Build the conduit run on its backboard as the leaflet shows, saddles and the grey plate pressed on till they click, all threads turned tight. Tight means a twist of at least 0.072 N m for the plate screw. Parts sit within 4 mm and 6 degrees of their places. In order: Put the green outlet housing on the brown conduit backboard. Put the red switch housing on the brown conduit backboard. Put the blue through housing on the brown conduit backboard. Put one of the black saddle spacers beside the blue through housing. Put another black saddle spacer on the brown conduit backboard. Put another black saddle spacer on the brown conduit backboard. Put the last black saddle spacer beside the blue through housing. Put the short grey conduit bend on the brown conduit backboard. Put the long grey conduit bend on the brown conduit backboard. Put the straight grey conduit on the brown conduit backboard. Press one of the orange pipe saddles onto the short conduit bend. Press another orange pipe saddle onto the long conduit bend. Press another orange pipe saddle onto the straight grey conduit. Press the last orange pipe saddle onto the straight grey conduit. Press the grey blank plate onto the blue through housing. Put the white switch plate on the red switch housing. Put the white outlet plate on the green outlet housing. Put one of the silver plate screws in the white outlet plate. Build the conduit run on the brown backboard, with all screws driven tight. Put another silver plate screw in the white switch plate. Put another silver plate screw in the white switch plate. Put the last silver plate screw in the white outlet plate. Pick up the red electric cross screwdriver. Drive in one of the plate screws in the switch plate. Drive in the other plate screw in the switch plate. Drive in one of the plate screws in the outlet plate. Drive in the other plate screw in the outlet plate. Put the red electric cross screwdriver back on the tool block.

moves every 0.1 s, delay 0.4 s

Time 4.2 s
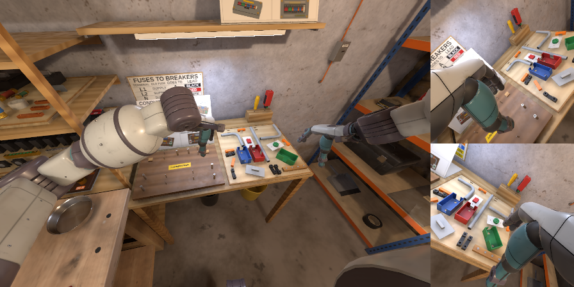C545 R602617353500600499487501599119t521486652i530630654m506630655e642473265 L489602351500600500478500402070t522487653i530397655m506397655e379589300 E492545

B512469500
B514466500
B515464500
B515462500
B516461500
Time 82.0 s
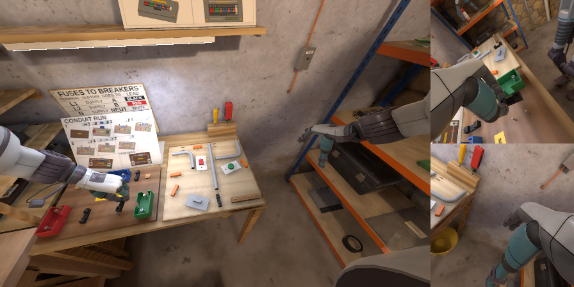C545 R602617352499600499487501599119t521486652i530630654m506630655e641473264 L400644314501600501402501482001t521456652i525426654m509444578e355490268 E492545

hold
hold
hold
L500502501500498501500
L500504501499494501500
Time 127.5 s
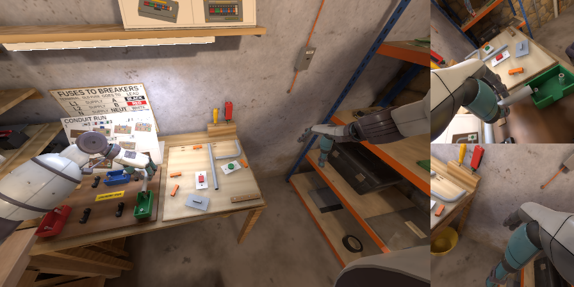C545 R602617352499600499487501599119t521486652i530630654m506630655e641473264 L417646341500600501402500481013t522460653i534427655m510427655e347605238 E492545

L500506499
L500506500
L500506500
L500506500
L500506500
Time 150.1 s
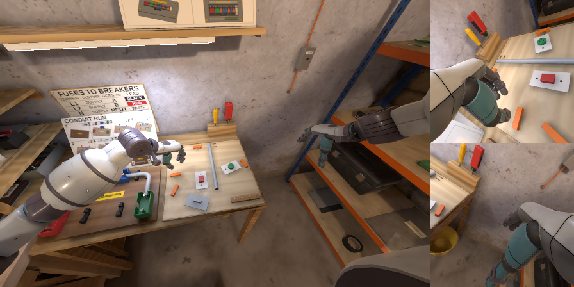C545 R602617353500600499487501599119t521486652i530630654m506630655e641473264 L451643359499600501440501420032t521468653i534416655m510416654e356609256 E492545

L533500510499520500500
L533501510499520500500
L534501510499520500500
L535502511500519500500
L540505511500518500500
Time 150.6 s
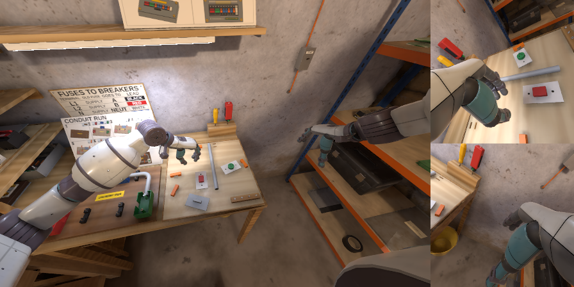C545 R602617353500600499487501599119t521486652i530630654m506630655e641473264 L467643364500600501415500447032t521468653i534416655m510416654e366610271 E492545

L542508512500515500500
L535512510499510500500
L523512507500506500500
L510509503
hold
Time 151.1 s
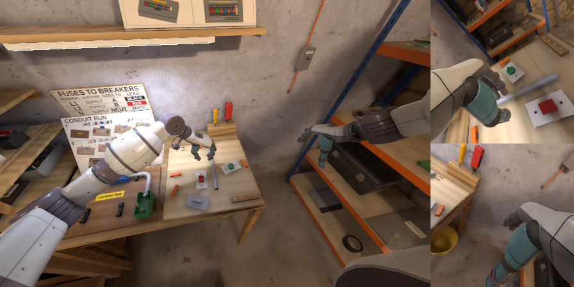C545 R602617353500600499487501599119t521486652i530630654m506630655e641473264 L486645369500600501403500478032t521468653i534416655m510416654e380610287 E492545

L499500500
hold
hold
hold
L500508500
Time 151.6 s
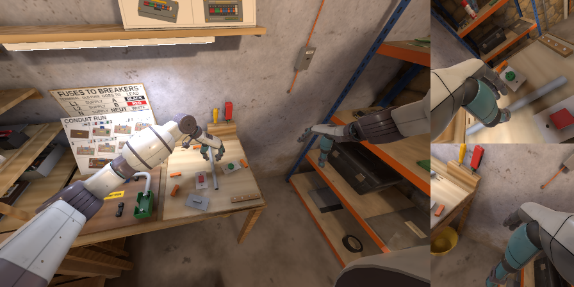C545 R602617353500600499487501599119t521486652i530630654m506630655e641473264 L494649372499600500401499485032t521468653i534416655m510416654e390612293 E492545

L499515499
L499521499
L500521500500500499500
L501519500
L501516500e500503498
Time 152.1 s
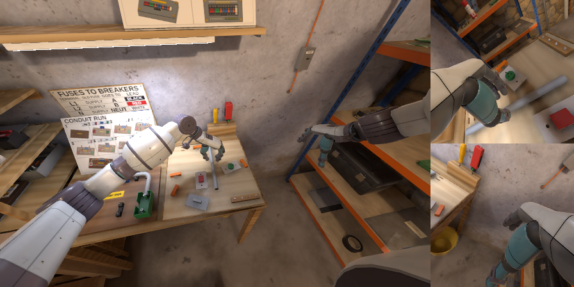C545 R602617353499600499487501599119t521486652i530630654m506630655e641473264 L494651372499600500401499485032t521468653i534416655m510416654e390612293 E492545

L500508500e499499500
Le499499500
Lt500499500
hold
Li499500499
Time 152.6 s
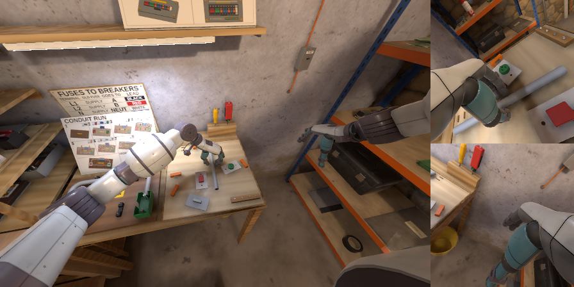C545 R602617352499600499487501599119t521486652i530630654m506630655e641473264 L494659371500600500401500485032t521469653i534416655m510416654e391616290 E492545

Lt500496500i500505499m499503500
Lt500495500i500506500m499505500
Li500504500
Lt500495500i500504500m500505500
Lt500494500i500505500m500505500
Lt500493499m500505500
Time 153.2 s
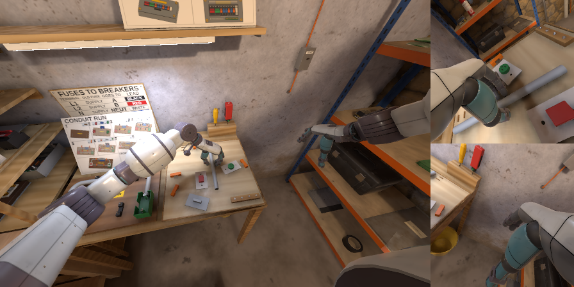C545 R602617353499600499487501599119t521486652i530630654m506630655e641473264 L494660372500600500401500485028t521467653i534419654m509418654e391615291 E492545

Lt500492499i500505500m500505500
Lt500491499i500505500m500505500
Lt500497499i500505500m500505500
Lt500491498i499503499m500502499
Lt502479494i498507497m500506496
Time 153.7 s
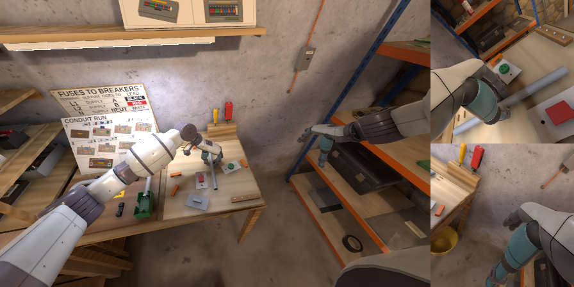C545 R602617353499600499487501599119t521486652i530630654m506630655e641473264 L494659372500600500401500485019t521465654i534426655m509425654e391615291 E492545

Lt503467489i497511495m499510494
Lt504466488i498512495m499512494
Lt504467488i498514495m499513494
hold
hold
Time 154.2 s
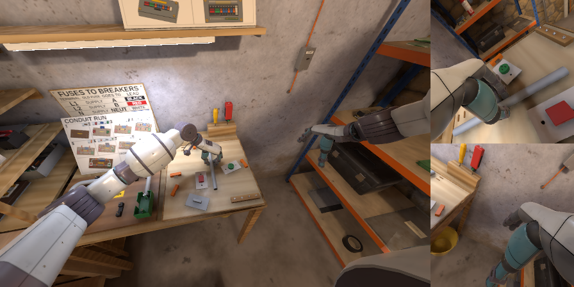C545 R602617353499600499487501599119t521486652i530630654m506630655e641473264 L494659372500600500401500485014t521463654i533429655m509428654e391615291 E492545

L501491500
L500479499
L492467496500497500500
L482465490500493500500
L469470483500488500500
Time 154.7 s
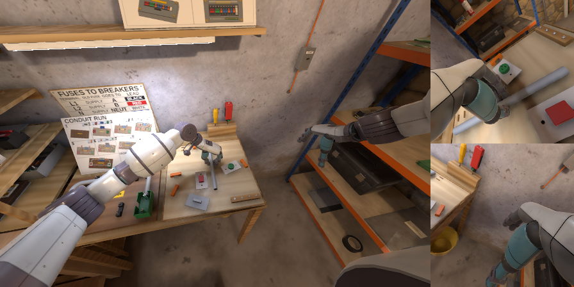C545 R602617353499600499487501599119t521486652i530630654m506630655e641473264 L494659371500600500401500485013t521462654i534428655m509428654e391615291 E492545

L459480476500483500500
L453490472500480500500
L452495472499480500500
L452498472499480500500
L453500472499480500500
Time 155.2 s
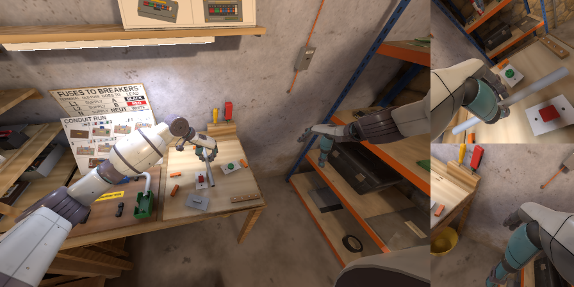C545 R602617353499600499487501599119t521486652i530630654m506630655e641473264 L485645366500600501404500473013t521462653i534428655m509428654e382611288 E492545

L453501472500479500500
L452500472500480500500
L451500472500480500500
L452501472500480500500
L453501472499479500500
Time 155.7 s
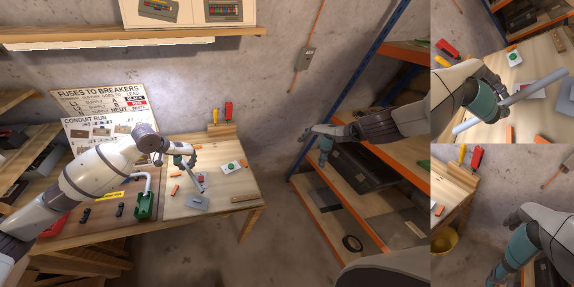C545 R602617352499600499487501599119t521486652i530630654m506630655e641473264 L461643352500600500419500441013t521462653i534428655m509428654e361609264 E492545

L453501472499480500500
L452500473500480501500e473462452
L452501472500480501500
L452500472500479501500
L452501472499479500500
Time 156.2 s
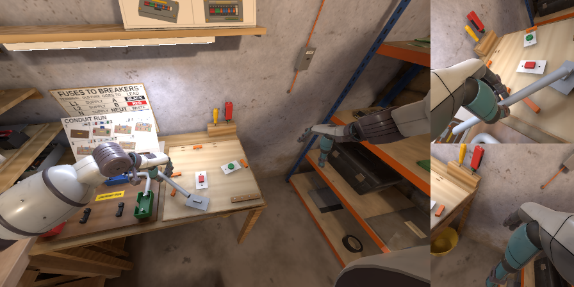C545 R602617352499600499487501599119t521486652i530630654m506630655e641473264 L437643338501600500446501416013t521462653i534428655m509428654e344600238 E492545

L452500472499480500500
L452500472499480500500
L452501472500480501500
L452501472500480501500
L452501472499482501500
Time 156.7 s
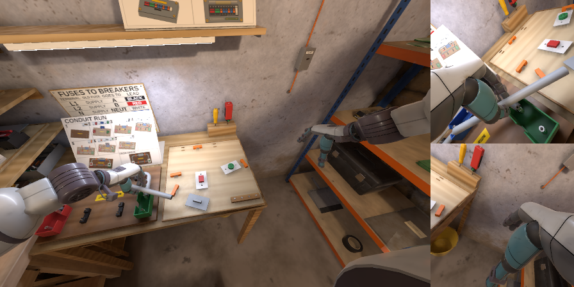C545 R602617353499600499487501599119t521486652i530630654m506630655e641474264 L413643325501600500479501402013t521462653i534428655m509428654e332578215 E492545

L454501473499485500500
L462502478499490500500
L473502484500494501500
L486502492
hold
